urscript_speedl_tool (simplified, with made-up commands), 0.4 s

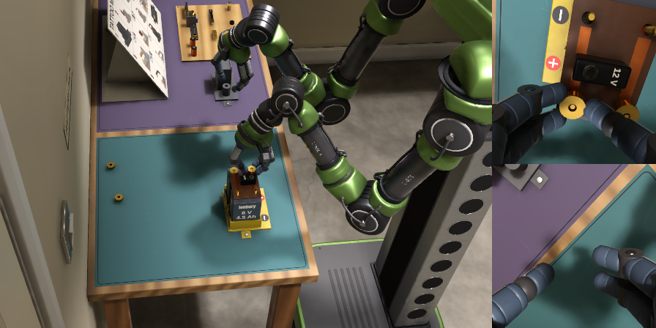R 31 1192 1357, -4 100 1, 82 4 -57, 30, tips 0 -24 146, 12 23 147, -12 23 146. L 89 1236 1090, 1 100 0, -97 1 -24, 13, tips 0 16 145, 12 -14 146, -12 -13 146. Base. Camera 1365, 5 75 66, 100 -6 0

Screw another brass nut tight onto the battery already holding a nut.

right: speedl(in_tool([0.000, 0.001, 0.000, 0.00, 0.00, 0.00]), a=5)
right: rq_move(194)
right: set_thumb([0.000, 0.000, 0.000])
right: set_index([0.000, 0.000, 0.000])
right: set_middle([0.000, 0.000, 0.000])
left: speedl(in_tool([0.001, 0.002, 0.000, -0.01, 0.00, 0.46]), a=5)
left: rq_move(255)
left: set_thumb([0.000, 0.007, 0.002])
left: set_index([0.000, -0.004, 0.002])
left: set_middle([0.000, -0.008, 0.001])
set_base([0.000, 0.000, 0.000])
